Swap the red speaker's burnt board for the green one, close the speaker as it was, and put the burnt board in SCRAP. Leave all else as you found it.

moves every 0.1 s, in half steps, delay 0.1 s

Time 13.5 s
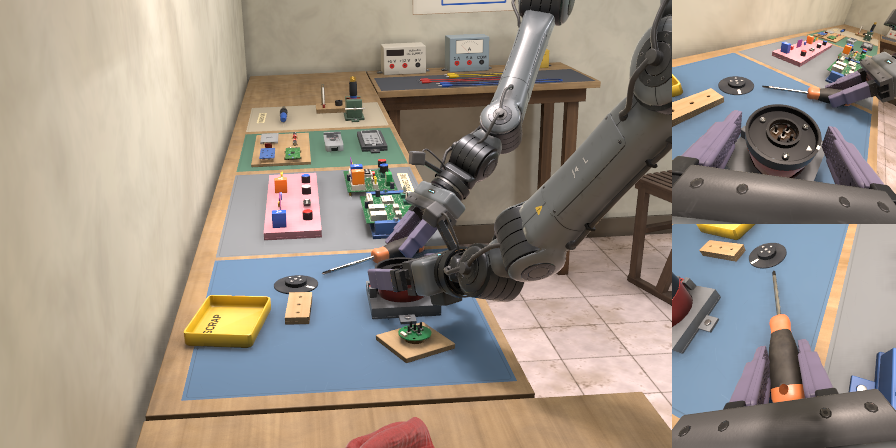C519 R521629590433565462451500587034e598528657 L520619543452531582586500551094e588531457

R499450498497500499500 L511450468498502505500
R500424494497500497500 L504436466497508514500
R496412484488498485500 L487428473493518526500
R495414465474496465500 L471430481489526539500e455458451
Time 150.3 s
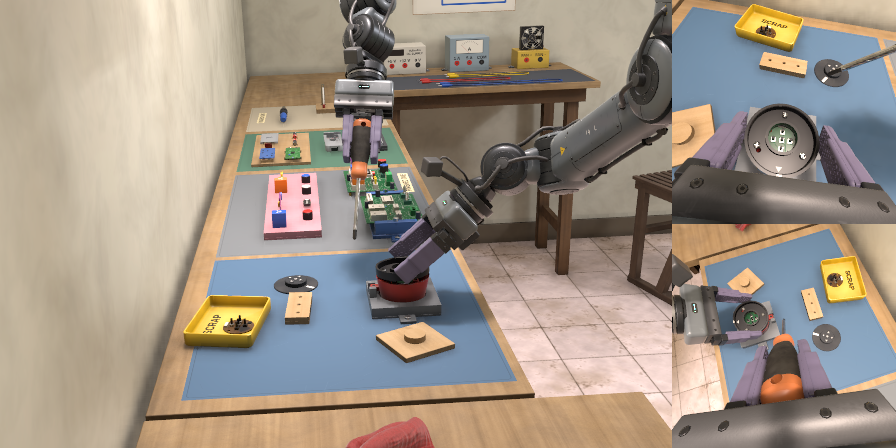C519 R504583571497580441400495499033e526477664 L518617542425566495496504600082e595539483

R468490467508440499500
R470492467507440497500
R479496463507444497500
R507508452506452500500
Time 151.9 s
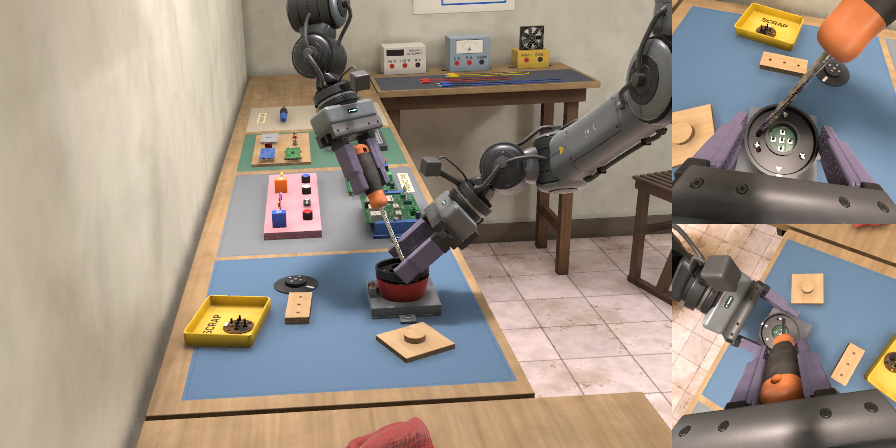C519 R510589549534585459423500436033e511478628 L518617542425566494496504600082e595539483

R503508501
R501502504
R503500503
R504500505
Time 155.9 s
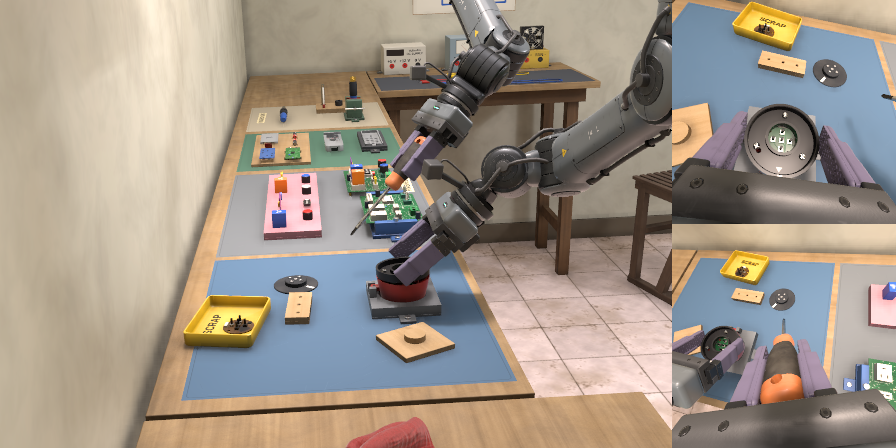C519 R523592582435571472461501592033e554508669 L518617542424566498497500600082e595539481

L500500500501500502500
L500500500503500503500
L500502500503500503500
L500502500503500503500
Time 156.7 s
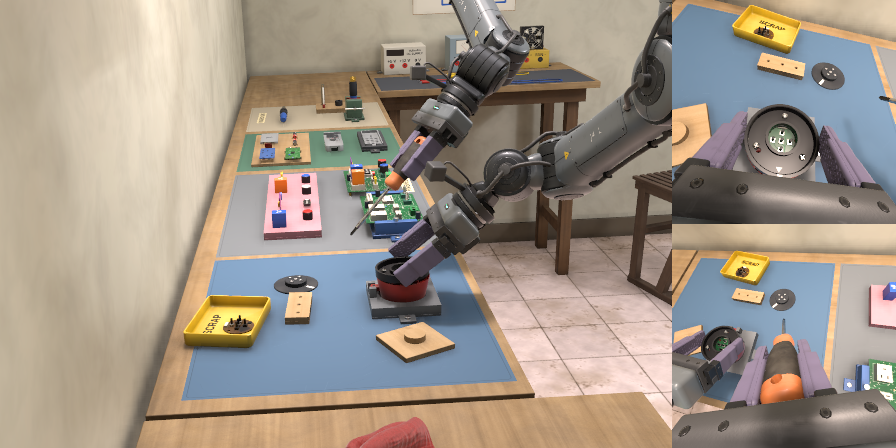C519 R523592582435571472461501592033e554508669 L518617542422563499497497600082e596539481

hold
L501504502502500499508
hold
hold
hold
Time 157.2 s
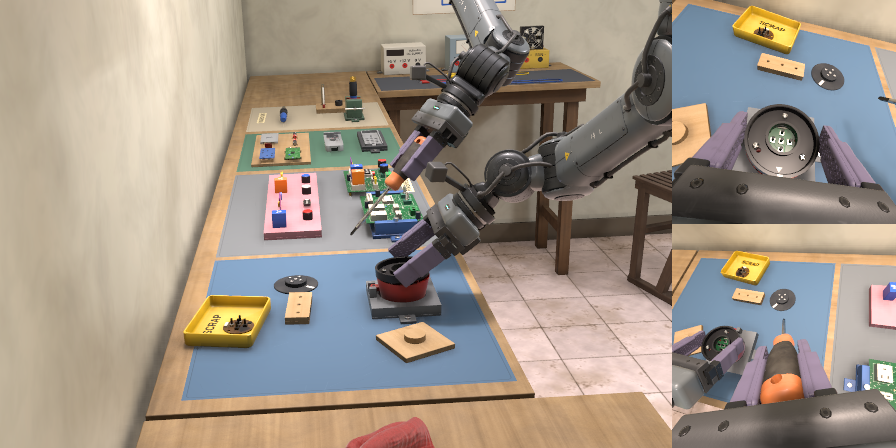C519 R523592582435571472461501592033e554508669 L518618542422563499497497600086e596539481

L500500500
hold
L499488498500502500500
L500466500500504500500
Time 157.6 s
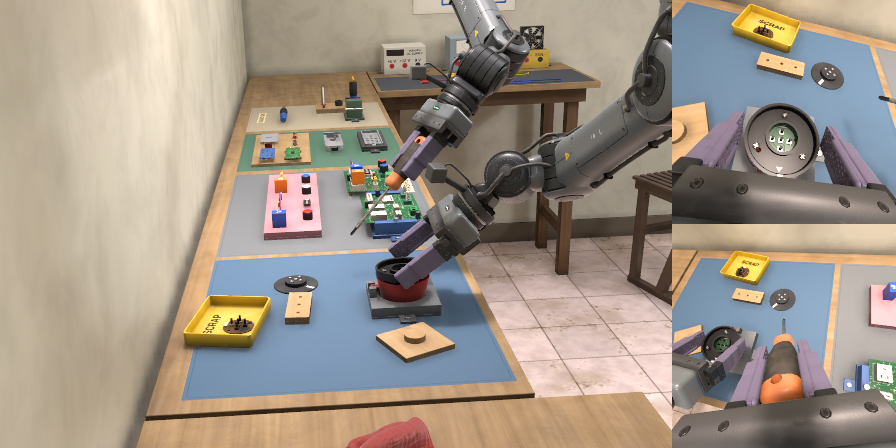C519 R523592582435571472461501592033e554508669 L518618542422563500497497600090e596539480

L499460498499514496500
L500474496494532491500
L502488493492544490500
L504496494492546490500
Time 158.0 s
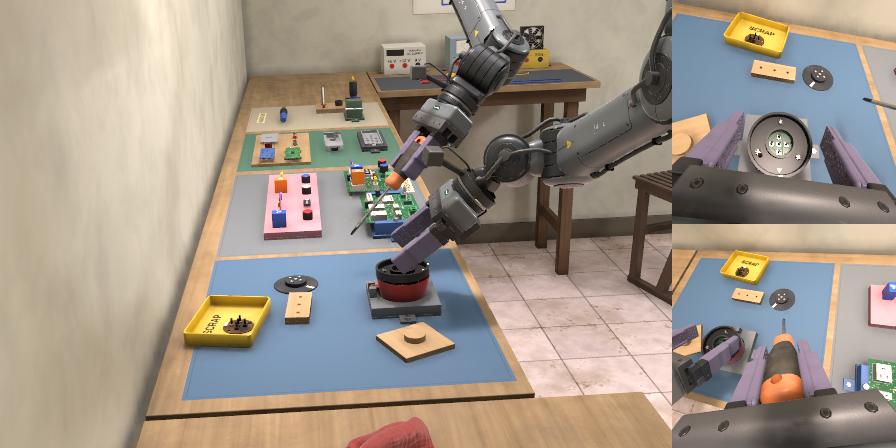C519 R523592582435571472461501592033e554508669 L518611542427567513518500598090e593535466

L506500498494536491500
L502502499498518494500
hold
hold
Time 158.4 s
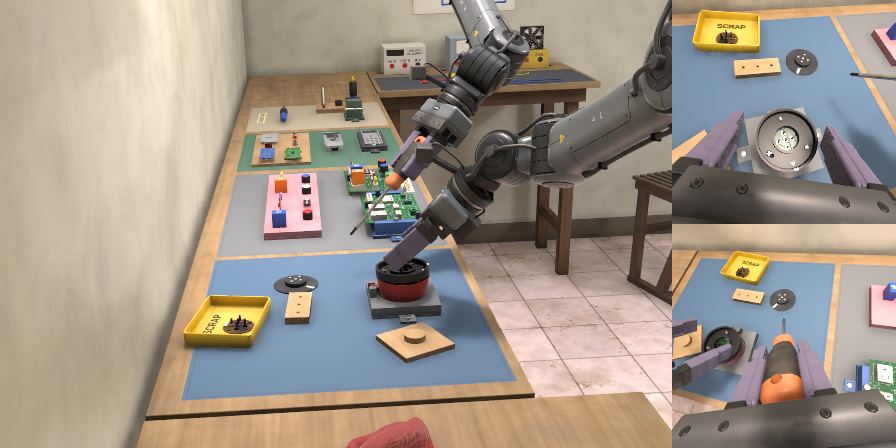C519 R523592582435571472461501592033e554508669 L519611541433571523534502594090e590532458

hold
hold
hold
L504500499497520497460
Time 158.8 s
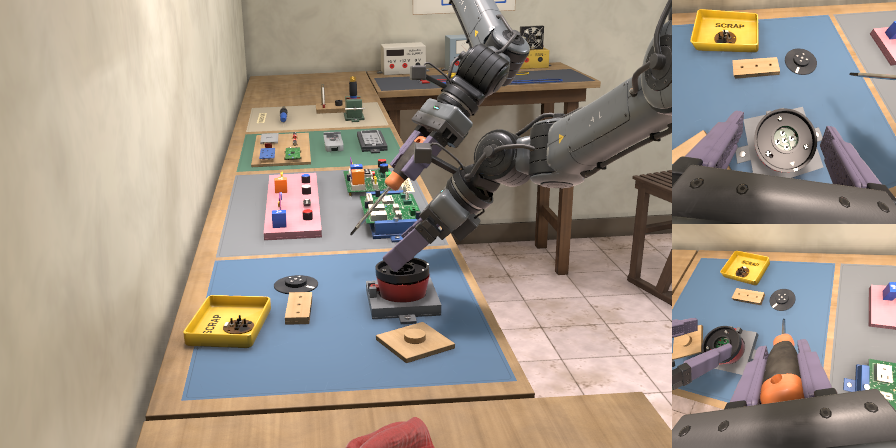C519 R523592582435571472461501592033e554508669 L519611541433571523534501594090e590532458

L505502496494540491460
L503502490493548488460
L505502491491548488500
L510502494491548488500
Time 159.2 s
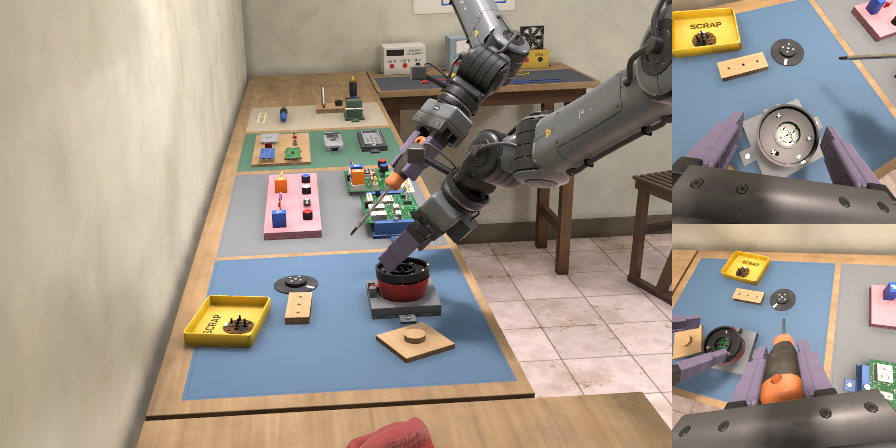C519 R523592582435571472461501592033e554508669 L520611540446576537559503581089e583525448

L510502492493548488460
L507502491493544488460
L507502491494540490461
L507500495497524493500
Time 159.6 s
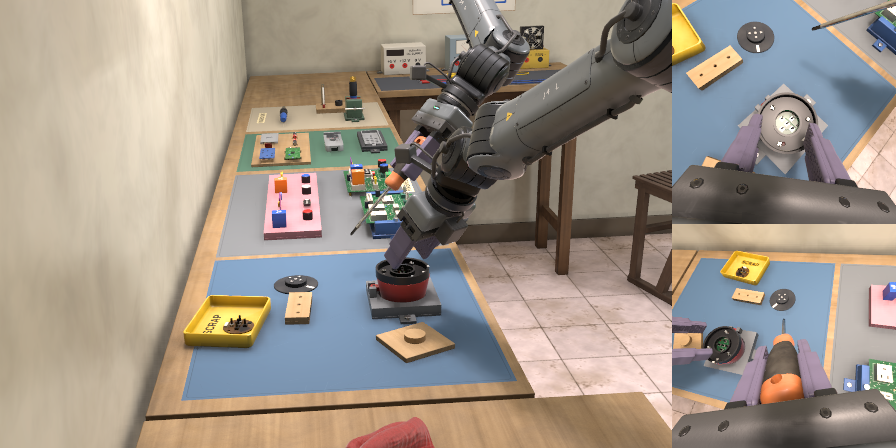C519 R523592582435571472461500592033e554508669 L522612538469582548584500554032e575520444

L503500497499508496500
hold
hold
L498500501
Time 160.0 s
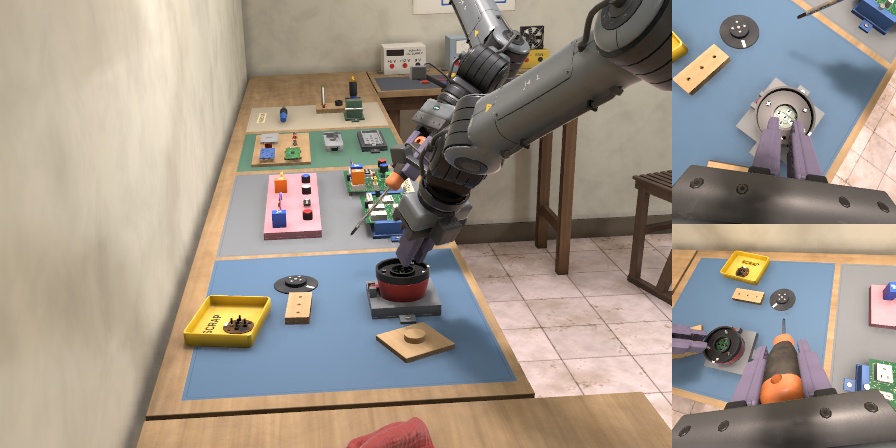C519 R523592582435571472461501592033e554508669 L522612538472583548586499551014e573519444

hold
hold
hold
hold
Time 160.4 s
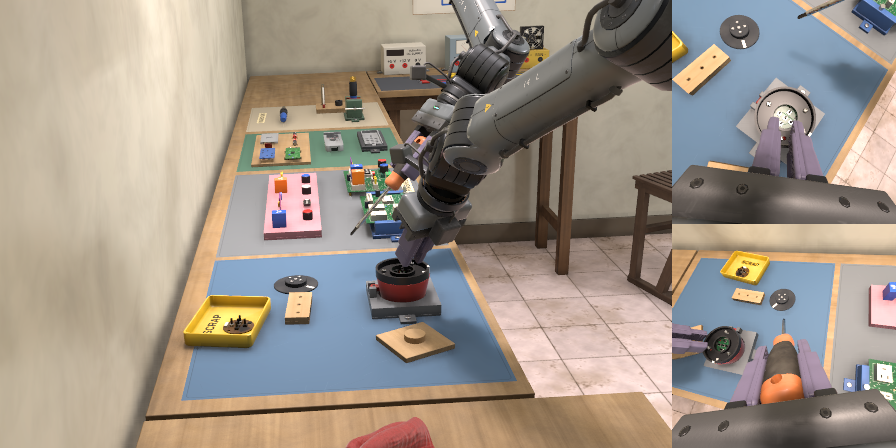C519 R523592582435571472461501592033e554508669 L522612538472583548586499551014e573519444

L501500502
hold
L501500502
hold
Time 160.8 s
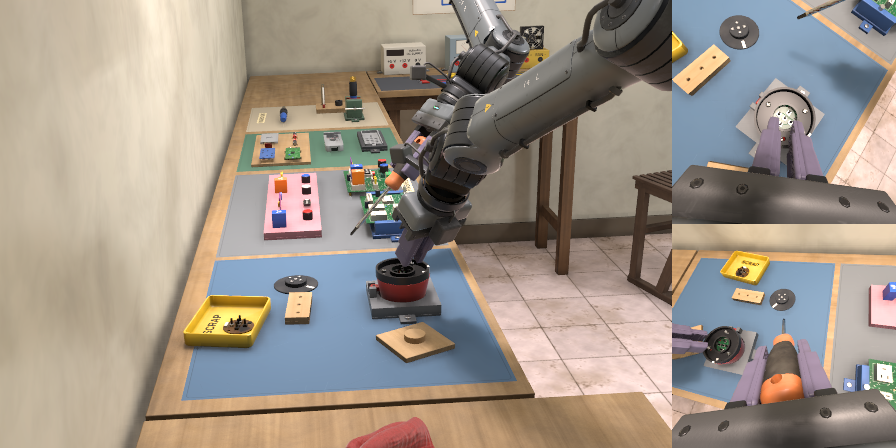C519 R523592582435571472461500592033e554508669 L522612538472583548586499551014e573519444

hold
hold
hold
hold
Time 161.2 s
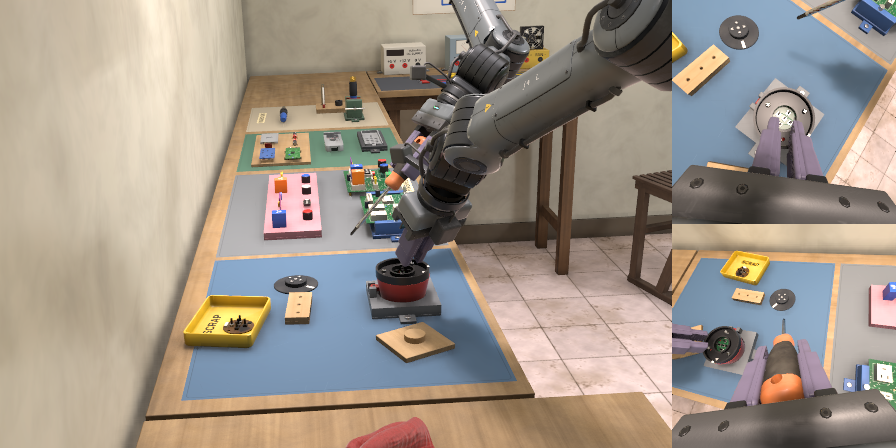C519 R523592582435571472461501592033e554508669 L522612538472583548586499551014e573519444

hold
hold
hold
hold
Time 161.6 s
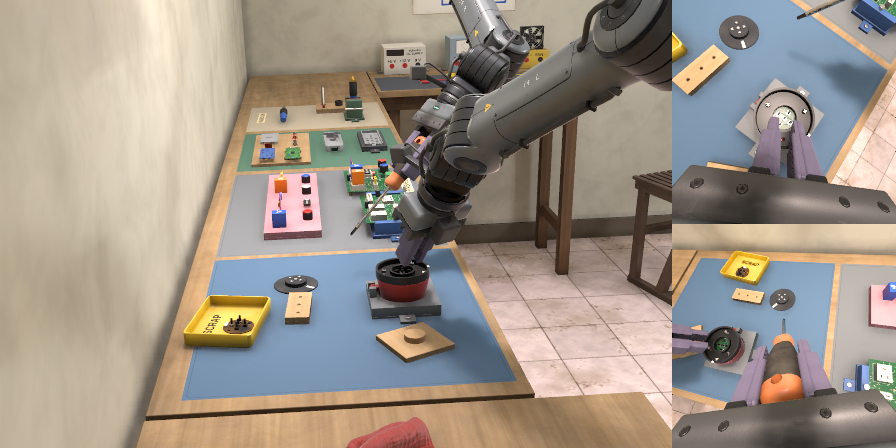C519 R523592582435571472461501592033e554508669 L522612538472583548586499551014e573519444

hold
hold
hold
hold
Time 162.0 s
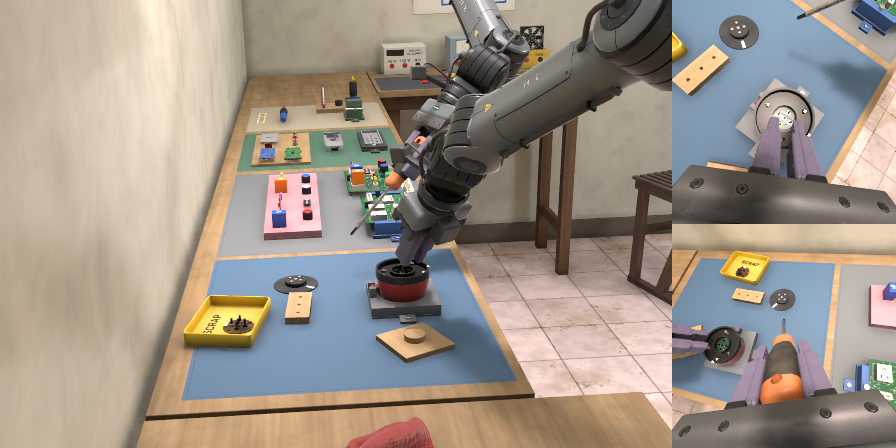C519 R523592582435571472461501592033e554508669 L522612538472583548586499551014e573519444

hold
hold
hold
hold
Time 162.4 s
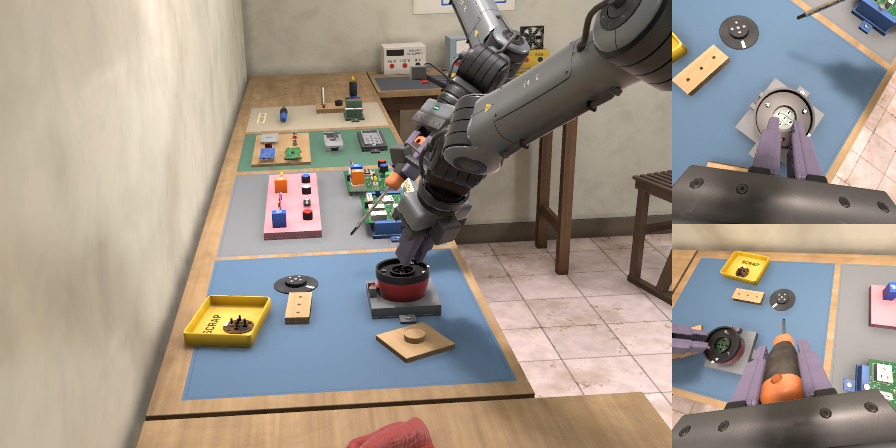C519 R523592582435571472461501592033e554508669 L522612538472583548586499551014e573519444

hold
hold
hold
hold
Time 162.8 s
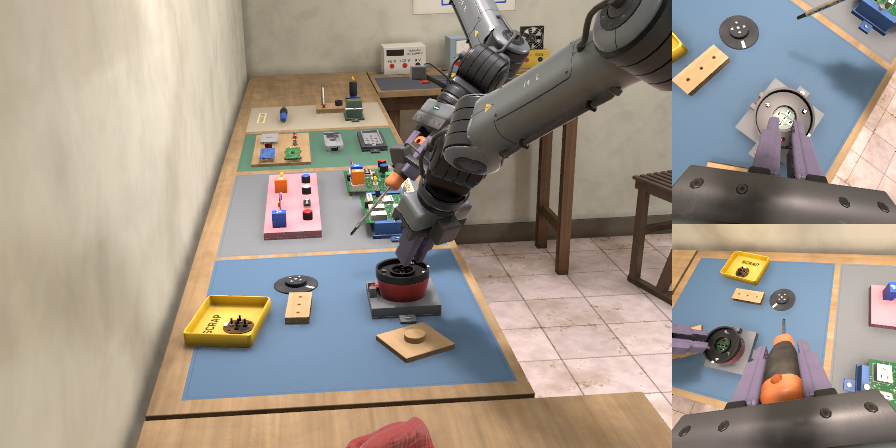C519 R523592582435571472461501592033e554508669 L522612538472583548586499551014e573519444

hold
hold
hold
hold
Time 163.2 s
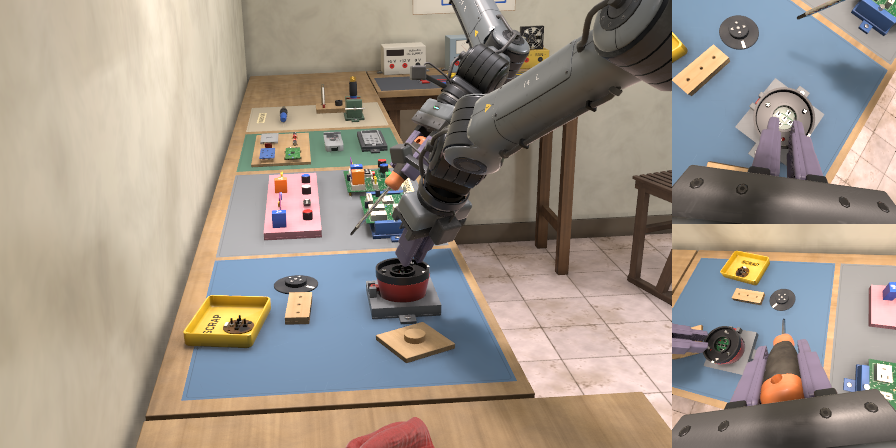C519 R523592582435571472461501592033e554508669 L522612538472583548586499551014e573519444

hold
hold
hold
hold
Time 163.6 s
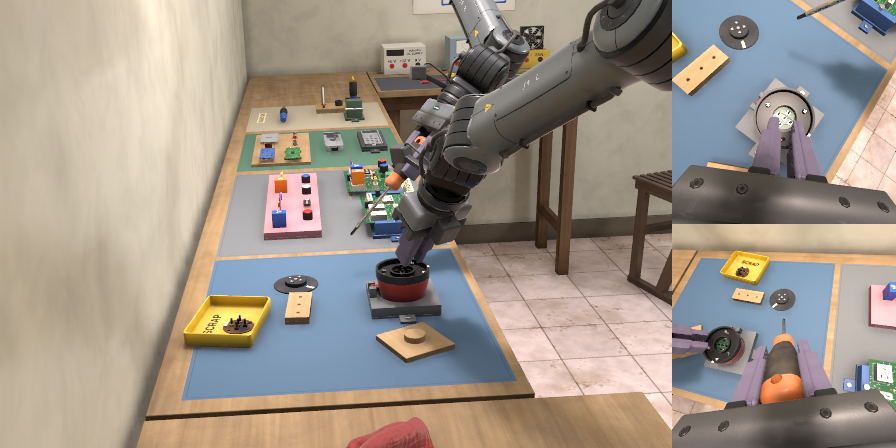C519 R523592582435571472461501592033e554508669 L522612538472583548586499551014e573519444

hold
hold
hold
hold
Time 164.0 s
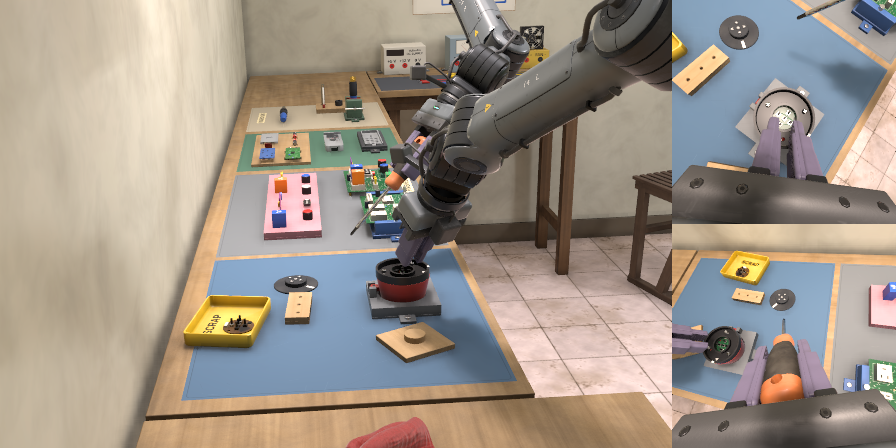C519 R523592582435571472461501592033e554508669 L522612538472583548586499551014e573519444

hold
hold
hold
hold
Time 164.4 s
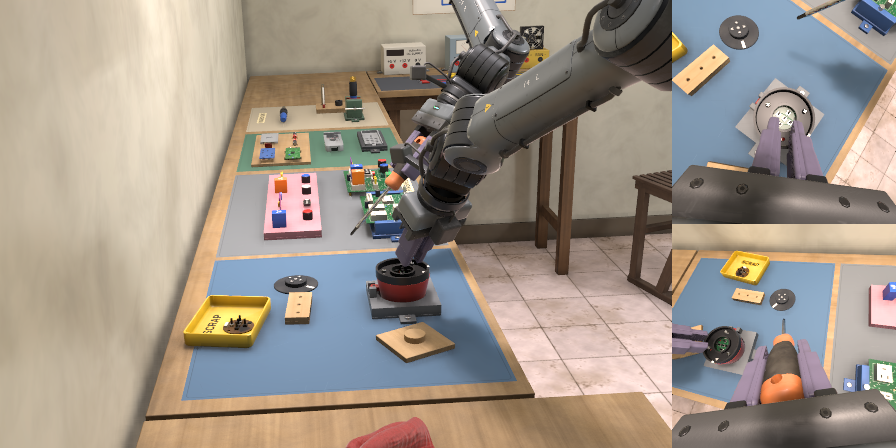C519 R523592582435571472461501592033e554508669 L522612538472583548586499551014e573519444

hold
hold
hold
hold
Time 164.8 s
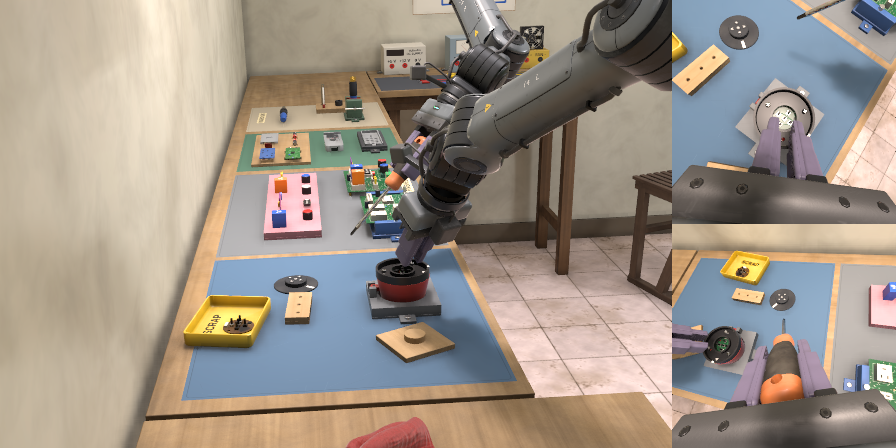C519 R523592582435571472461501592033e554508669 L522612538472583548586499551014e573519444

hold
hold
hold
hold
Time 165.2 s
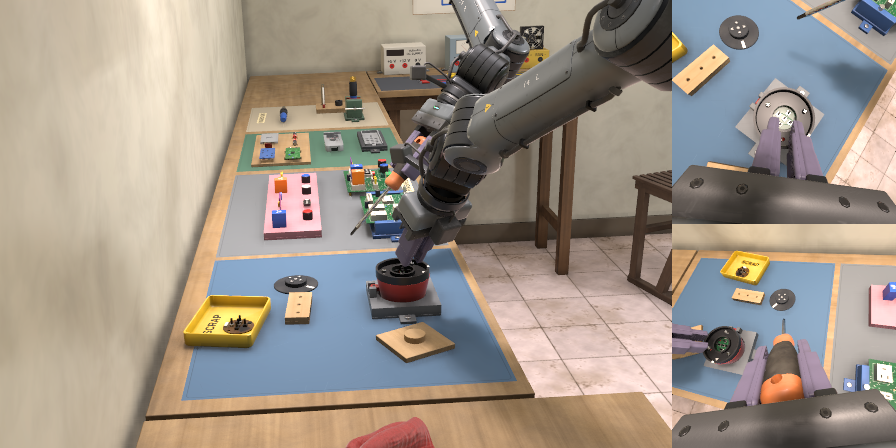C519 R523592582435571472461501592033e554508669 L522612538472583548586499551014e573519444

hold
hold
hold
hold
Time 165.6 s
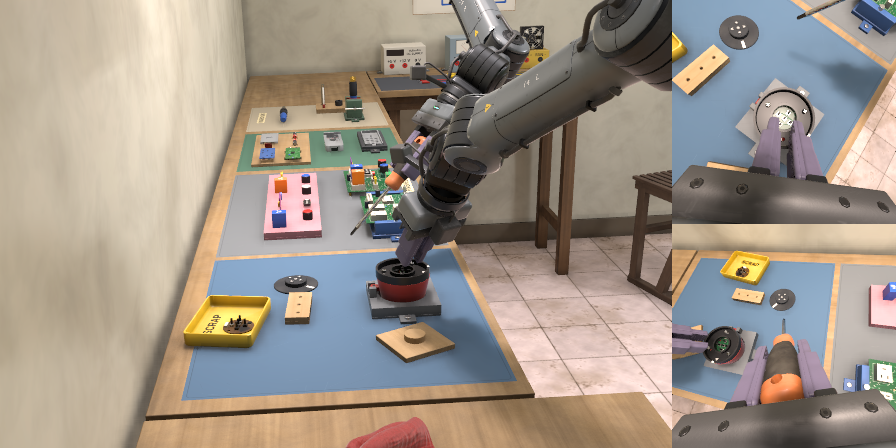C519 R523592582435571472461501592033e554508669 L522612538472583548586499551014e573519444

hold
hold
hold
hold
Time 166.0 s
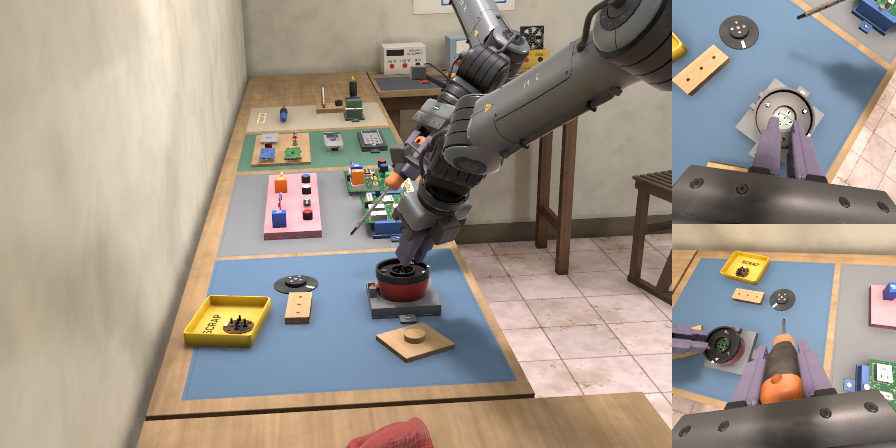C519 R523592582435571472461501592033e554508669 L522612538472583548586499551014e573519444

hold
hold
hold
hold
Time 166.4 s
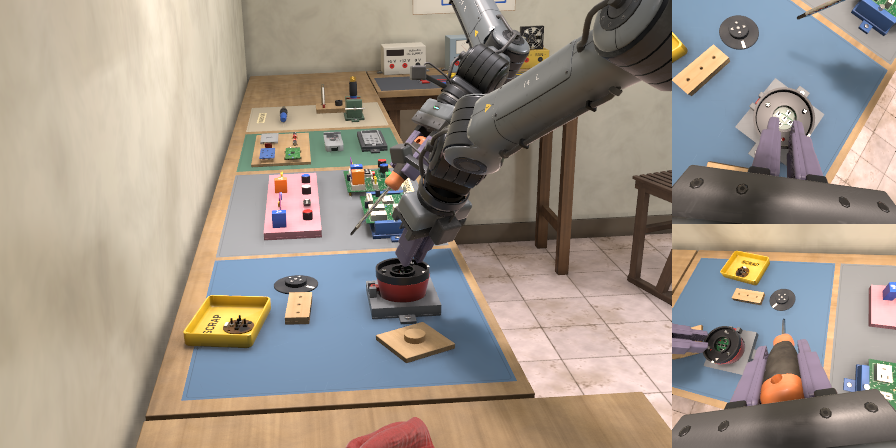C519 R523592582435571472461501592033e554508669 L522612538472583548586499551014e573519444

hold
hold
hold
hold
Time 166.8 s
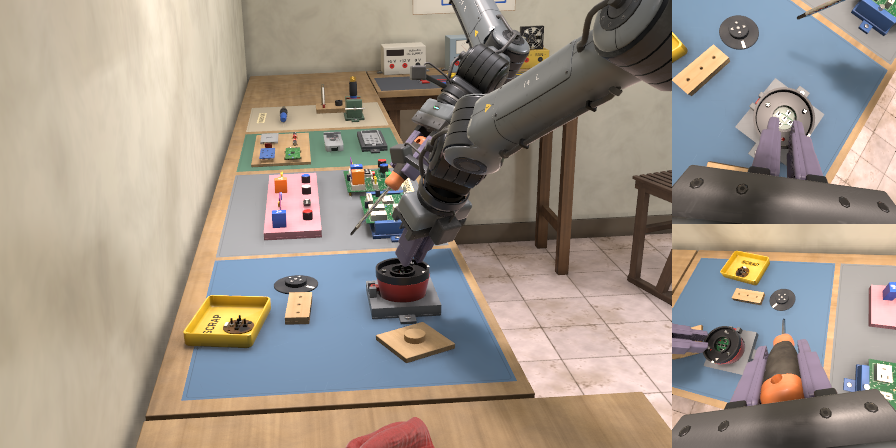C519 R523592582435571472461501592033e554508669 L522612538472583548586499551014e573519444

hold
hold
hold
hold
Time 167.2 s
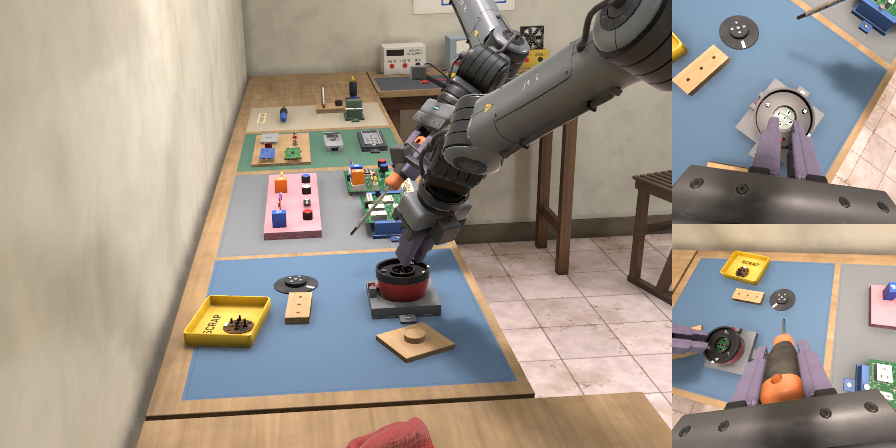C519 R523592582435571472461501592033e554508669 L522612538472583548586499551014e573519444

hold
hold
hold
hold
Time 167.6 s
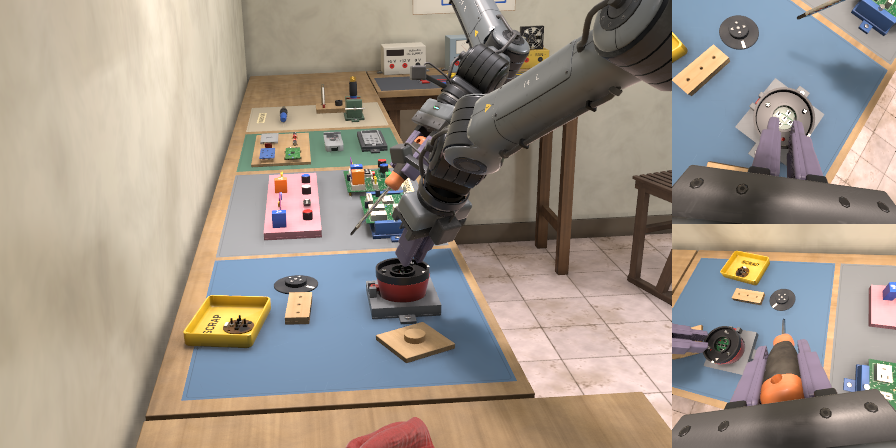C519 R523592582435571472461501592033e554508669 L522612538472583548586499551014e573519444

hold
hold
hold
hold
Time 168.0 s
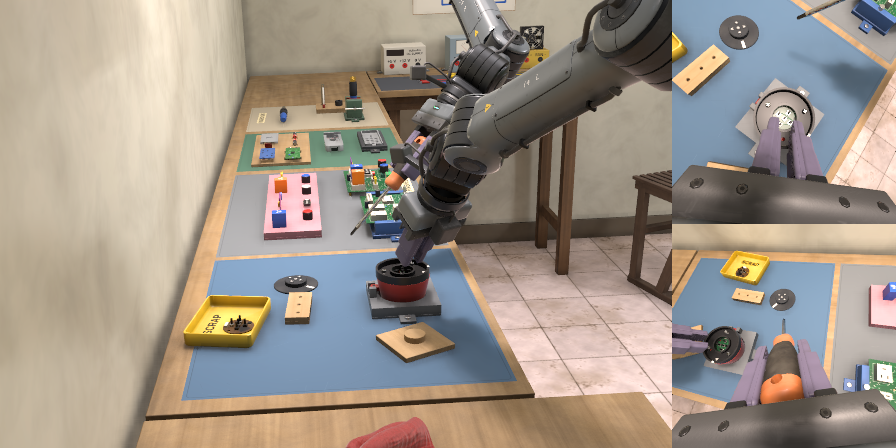C519 R523592582435571472461501592033e554508669 L522612538472583548586499551014e573519444

hold
hold
hold
hold
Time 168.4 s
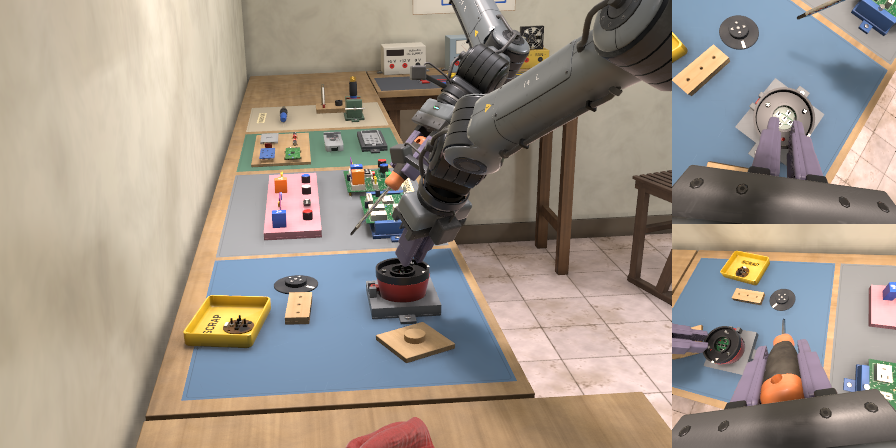C519 R523592582435571472461501592033e554508669 L522612538472583548586499551014e573519444

hold
hold
hold
hold
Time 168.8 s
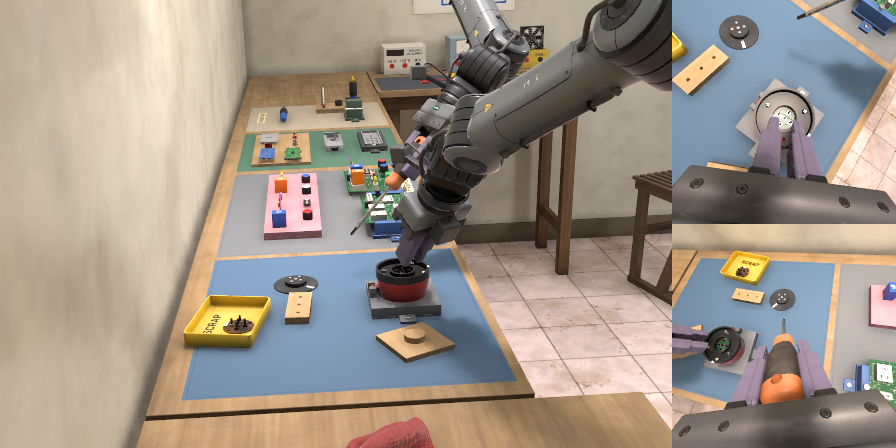C519 R523592582435571472461501592033e554508669 L522612538472583548586499551014e573519444

hold
hold
hold
hold
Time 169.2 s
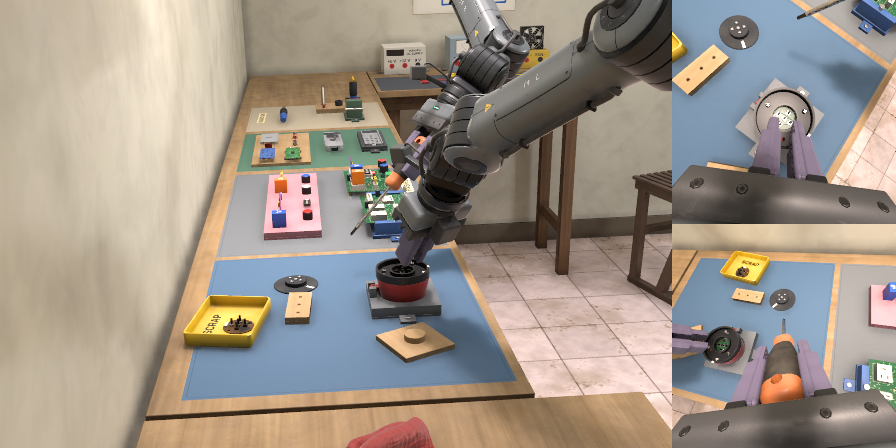C519 R523592582435571472461501592033e554508669 L522612538472583548586499551014e573519444

hold
hold
hold
hold
